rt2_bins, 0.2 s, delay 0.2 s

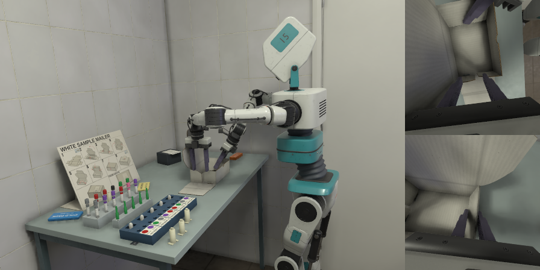R 497 53 37, 54 8 -84, 13 -99 -1, 27. L 485 252 82, 2 -7 -100, -99 -11 -1, 62. Base. Camera -351 1555 559, 52 -83 -19, -85 -52 -6

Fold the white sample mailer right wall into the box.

0 128 128 128 129 128 129 235 128 128 128 128 128 128 132 128 128 128
